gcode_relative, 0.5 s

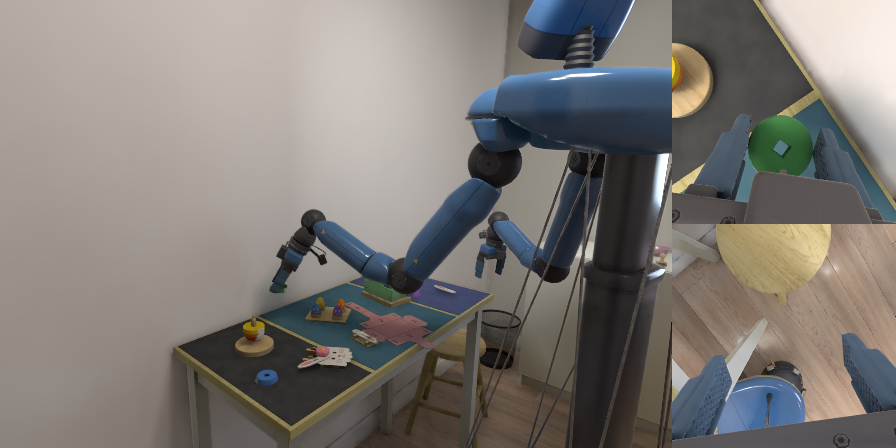R 488 -365 32, 14 -3 -99, -18 -98 1, 94. L 591 525 128, 25 45 -86, 87 -49 0, 55. Base. Camera -504 1023 554, 82 -54 -20, -55 -84 0

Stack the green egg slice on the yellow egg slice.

T2 G91 G1 X-62.7 Y100.0 Z6.4 A0.3 B0.4 C-8.0 S53.3
